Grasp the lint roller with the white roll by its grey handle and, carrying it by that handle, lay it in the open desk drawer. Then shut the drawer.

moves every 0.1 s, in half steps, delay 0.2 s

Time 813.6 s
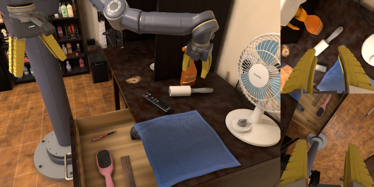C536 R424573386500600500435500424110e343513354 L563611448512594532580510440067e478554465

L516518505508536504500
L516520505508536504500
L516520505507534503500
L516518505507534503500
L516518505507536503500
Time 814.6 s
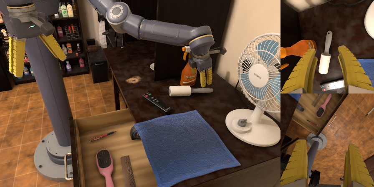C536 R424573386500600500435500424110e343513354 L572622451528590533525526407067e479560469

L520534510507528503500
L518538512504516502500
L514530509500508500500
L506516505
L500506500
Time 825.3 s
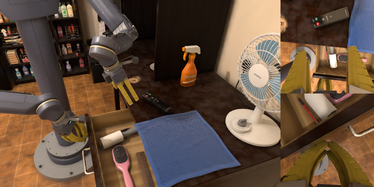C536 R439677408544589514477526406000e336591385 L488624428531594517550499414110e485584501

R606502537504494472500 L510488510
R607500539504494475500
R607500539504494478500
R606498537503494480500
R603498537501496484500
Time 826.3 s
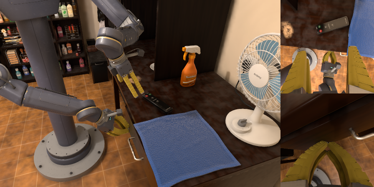C536 R486679423567571522494535406000e371594405 L491621430530594517550500414110e489581503

R523496511
R516496508
R513496508
R514496509
R514496509
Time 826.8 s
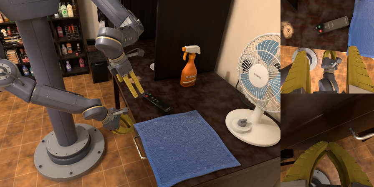C536 R489679424567571522494535406000e375594407 L491621430530594517550500414110e489581503

R514496509
R514496509
R514496509
R516494508
R517494510
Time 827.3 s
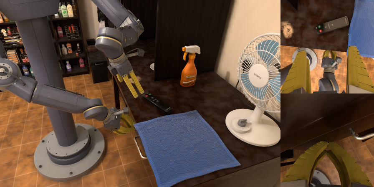C536 R490679425567571522494535406000e376594408 L490621430530594517550500414110e489581503

R520494510
R521494512
hold
hold
hold
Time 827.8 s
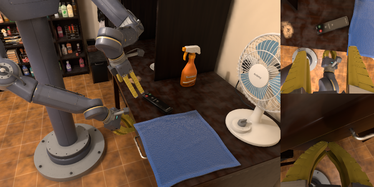C536 R490679425567571522494534406000e376594408 L490621430530594517550500414110e489581503

hold
L503502500
hold
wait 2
R497492502
R471492494500500500540e465500469
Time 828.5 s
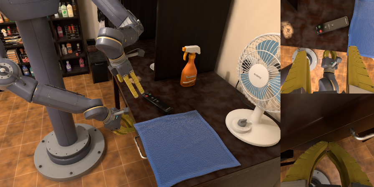C536 R490679425567571522494535406000e376594408 L491621430530594517550500414110e489581503

R437492481500500500540e435502451
R415486470500500500540
R415472470500500500540 L500500500
R422466475500500500540
R439468480502500499540 L500500500
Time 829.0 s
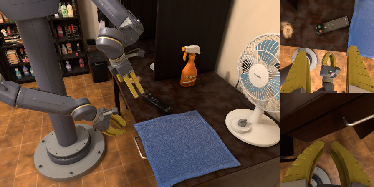C536 R474675420567571522494534406031e358595397 L491621430530594517550500414110e489581503

R456476487502498499540
R478486494500498500540
R493496497500500500539
hold
hold
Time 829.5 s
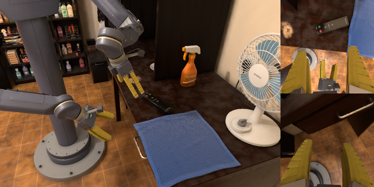C536 R464669417567571522495534406099e346594391 L491621430530594517550500414110e489581503

hold
hold
hold
hold
hold
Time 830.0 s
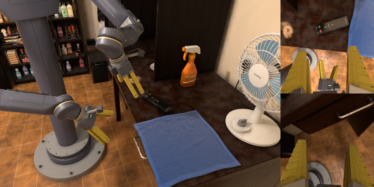C536 R464669417567571522495534406110e346594391 L491621430530594517550500414110e489581503

hold
hold
hold
hold
hold
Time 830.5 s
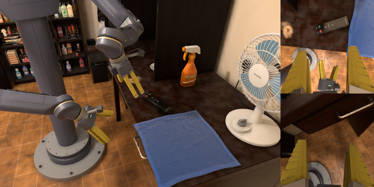C536 R464669417567571522495534406110e346594391 L491621430530594517550500414110e489581503

done
